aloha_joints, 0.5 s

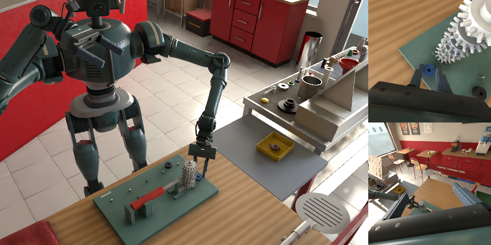R joints 90 40 -35 120 -103 82 26, 438 -87 587, 69 62 -37, 70 -70 14, 110. L joints 70 54 -103 95 -112 27 9, 519 211 41, 43 -39 -82, -66 -75 1, 30. Torso joints 452. Base. Camera 1228 -327 977, -67 43 -61, 50 86 5
[1.217, 0.944, -1.794, 1.659, -1.947, 0.479, 0.159, 0.28, 1.570, 0.698, -0.613, 2.092, -1.806, 1.439, 0.451, 1.00, 0.452, 0.000, 0.000, 0.000]

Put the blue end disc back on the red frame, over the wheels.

[1.290, 1.000, -1.754, 1.760, -1.910, 0.581, 0.167, 0.24, 1.570, 0.698, -0.613, 2.092, -1.806, 1.439, 0.451, 1.00, 0.452, 0.000, 0.000, 0.000]
